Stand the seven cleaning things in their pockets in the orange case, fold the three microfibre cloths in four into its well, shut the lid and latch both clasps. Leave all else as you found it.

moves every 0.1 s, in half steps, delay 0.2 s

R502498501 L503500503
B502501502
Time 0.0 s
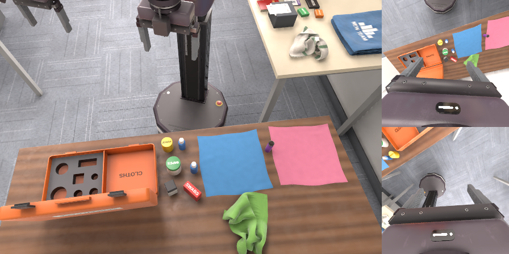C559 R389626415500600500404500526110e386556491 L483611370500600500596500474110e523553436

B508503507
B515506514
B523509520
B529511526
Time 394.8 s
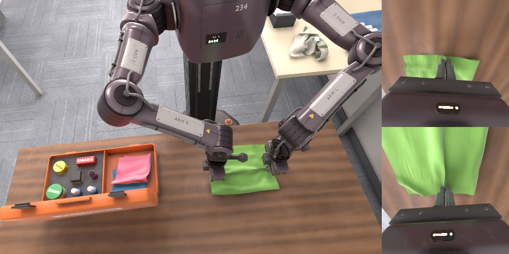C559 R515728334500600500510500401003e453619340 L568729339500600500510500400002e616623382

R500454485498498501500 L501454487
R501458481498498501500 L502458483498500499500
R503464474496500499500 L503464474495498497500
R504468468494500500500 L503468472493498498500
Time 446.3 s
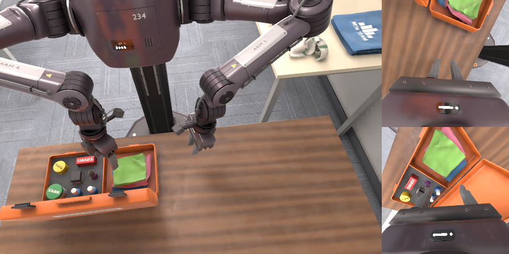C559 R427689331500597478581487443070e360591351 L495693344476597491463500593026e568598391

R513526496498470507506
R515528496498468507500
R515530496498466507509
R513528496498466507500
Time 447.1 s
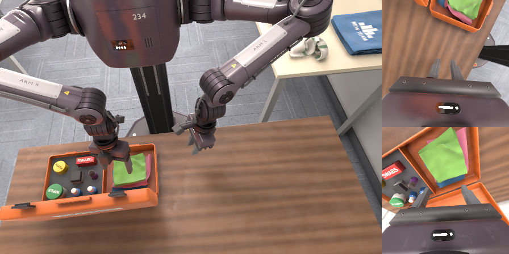C559 R434702328502597476599495488079e369596346 L495693344476597491463500593026e568597391

R513530496498470507500
R509536495499478502500
R505540495498488501500
R501538496500494500500
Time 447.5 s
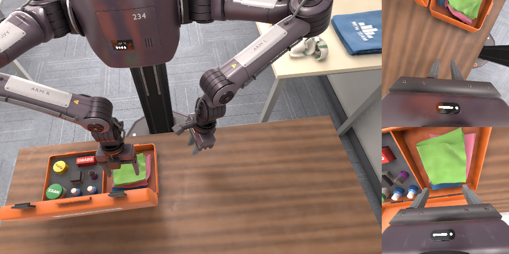C559 R437709327503597476600499510084e374599344 L495693344476597491463500593026e568597391

R501530496500498500500
R499516498
hold
hold
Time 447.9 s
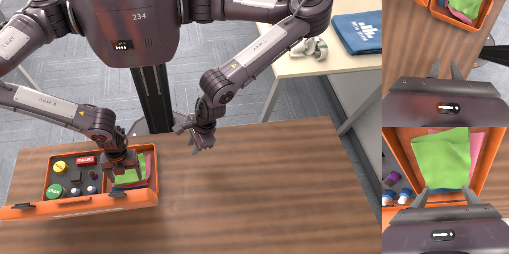C559 R437716325503597476599500512084e376603342 L495693344476597491463500593026e568597391

hold
hold
hold
R498498501
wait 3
R499502502
R499506502
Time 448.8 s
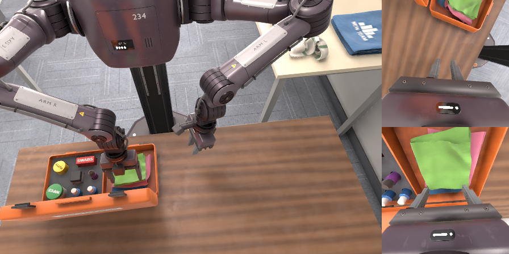C559 R437716325503597475599500512084e376603342 L495693344476597491463500593026e568597391

R498510501502502501500
R498510501
R500510500500500500500e498516499
R499510502e494520500
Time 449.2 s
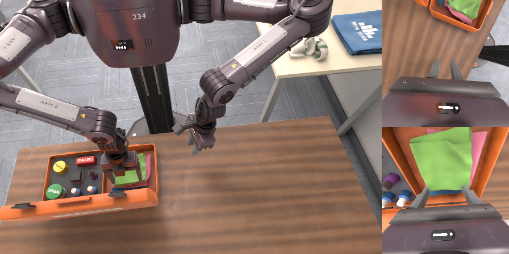C559 R437718325502597476599500511084e376605342 L495693344476597491463500593026e568597391

R498508501e494518500
R500508500e498516499
R498510501
R498510501
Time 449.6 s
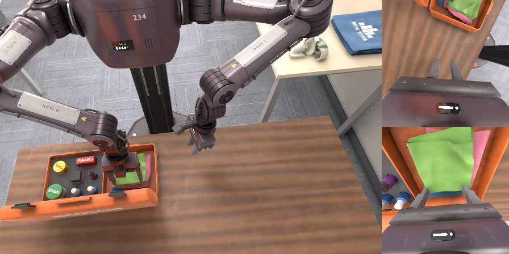C559 R437720325503597476599500512084e375608342 L495693344476597491463500593026e568598391

R498510501
R498508501
R500508500
R500510500
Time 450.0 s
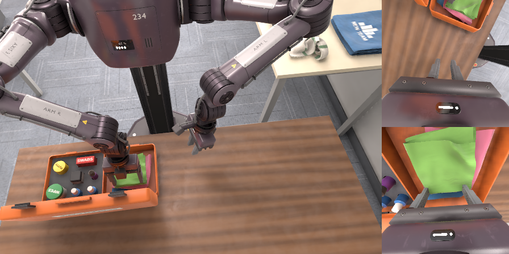C559 R437723325503597476599500512084e376610342 L495693344476597491463500593026e568598391

R499508502
R499504502
hold
hold
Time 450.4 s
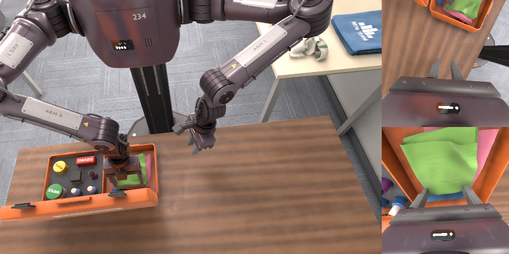C559 R437725324503597476599500512084e376611342 L495693344476597491463500593026e568598391

hold
R499496502
R499484502
R499468504
R497452505
R497442505498500499507
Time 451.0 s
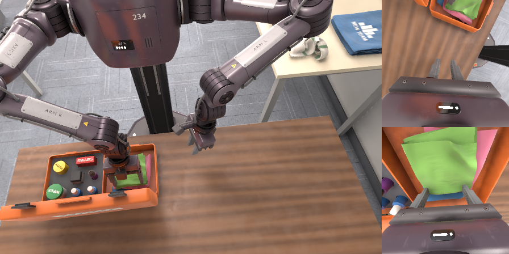C559 R437722325503597476599500512084e375609342 L495693344476597491463500593026e568598391

R495434505494500500500
R491428507491500498519e481458514
R489422507485500498500e480448518
R485420506481500499522e476456519
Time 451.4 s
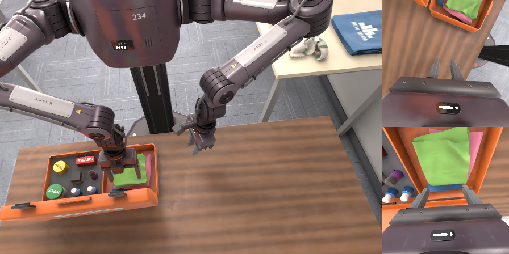C559 R436709325503596473599500512084e371601344 L495693344476597491463500593026e568598391

R487428506483500498500e478464518
R489444505487500499500
R492472502494500500500
R498492501
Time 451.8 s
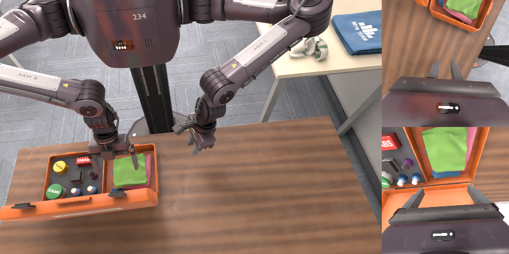C559 R434693327505592461599500512110e366592349 L495693344476597491463500593026e568598391

hold
hold
hold
hold
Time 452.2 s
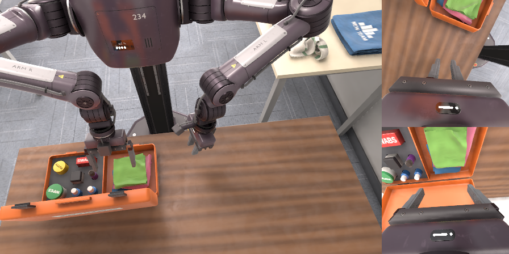C559 R433690326505591460599500512110e365591349 L495693344476597491463500593026e568598391

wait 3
R501498502
R502498499 B499499500
R503498497 B497499500
R503500495 B495498500
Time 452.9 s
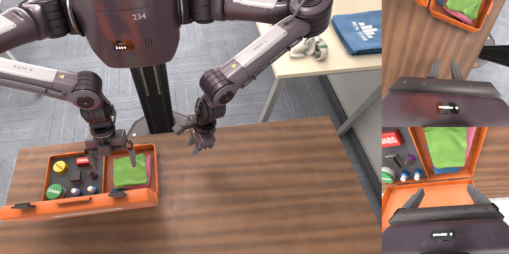C559 R434690326505591460599500512110e366591349 L495693344476597491463500593026e567598391

R504498493 B494497500
R508498490 B493496500
R509500487 B492496499
R510500485 B491496499
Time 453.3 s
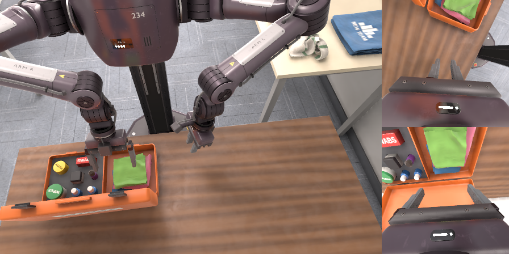C559 R434690327505591460599500512110e365592351 L494693347476597491463500593026e566598393

R512498482 B490495500
R513498480 B489495500
R513498480 B488494500
R515498479 B487494499
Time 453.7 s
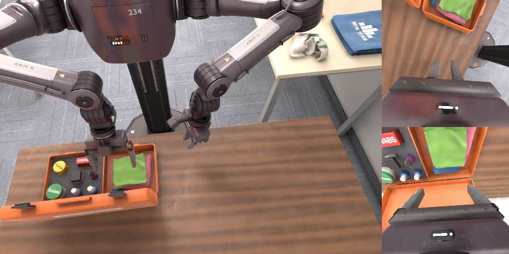C559 R434691326505591460599500512110e365592354 L491693351476597491463500593026e563598397

R516498477 B486494500
R516498475 B486493500
R518498474 B486493500
R516500475 B486493499
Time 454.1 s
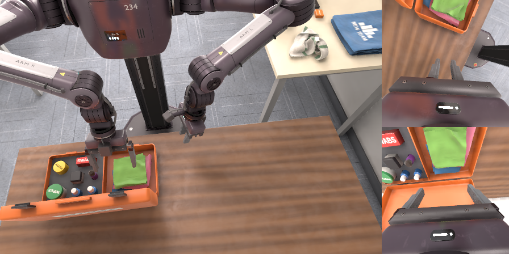C559 R434690326505591460599500512110e365593358 L487693356476597491463500593026e560598403

R516500475e521500494 B486493499
R516498475 B486493500
R516498475 B486493500
R516498477 B486494499
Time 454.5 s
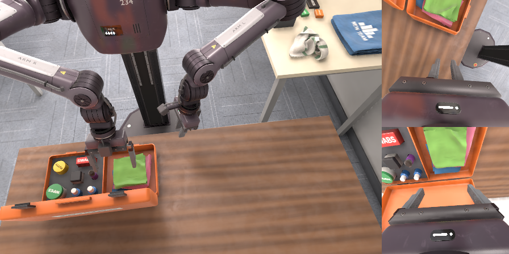C559 R434691326505591460599500511110e365593363 L483693362476597491463500593026e556598409

R514498477 B486494499
R514498477500498500500 B487494500
R513498480 B488494500
R512498482 B489495500
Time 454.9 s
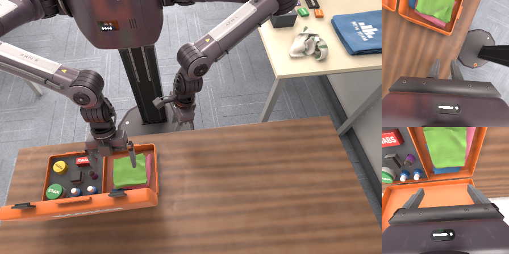C559 R434691326505592460599500512110e365594368 L479693368476597491463500593026e552598414

R510500483 B490495500
R510500485 B492496500
R509498487 B493496500
R506498490 B494497499
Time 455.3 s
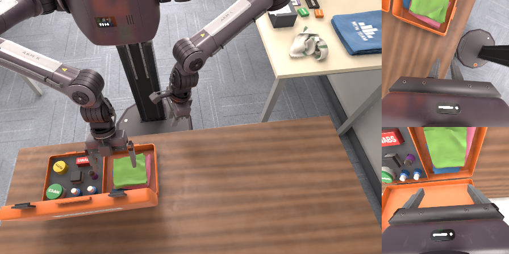C559 R434691326505592460599500512110e366595371 L477693372476597491463500593026e549598418

R504498493 B495498499
R503498495 B496499500
B497499501
hold
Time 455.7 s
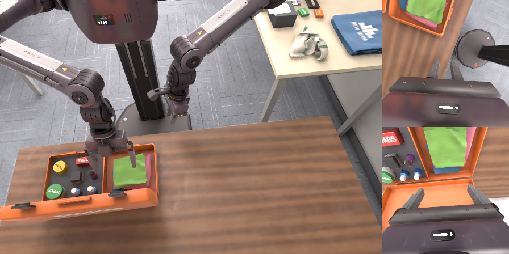C559 R434690326505592460599500512110e366595373 L475693374476597491463500593026e548598420

hold
hold
R490486494
R482470486498500499500
